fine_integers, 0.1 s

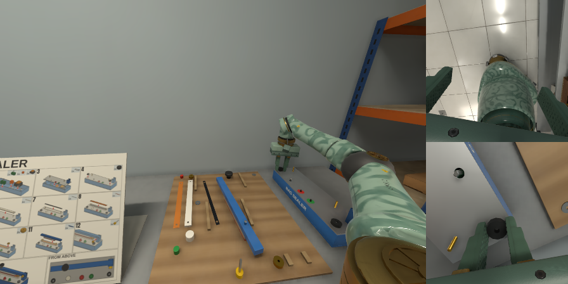R 401 -713 74, 1 0 -100, 83 55 0, 24. L 330 350 63, -7 -1 -100, 49 -87 -3, 110. Base. Head -46 20. Camera 221 -67 424, 65 -67 -35, -72 -70 0
40131,-71251,7384,14866,27619,35,2356,32984,34961,6285,-30232,-7988,1105,11000,0,0,0,-7995,3547

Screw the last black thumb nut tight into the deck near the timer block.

40180,-71241,7442,21022,23232,127,0,33001,34976,6264,-30229,-7987,1109,11000,-2,-8,6,-7993,3548
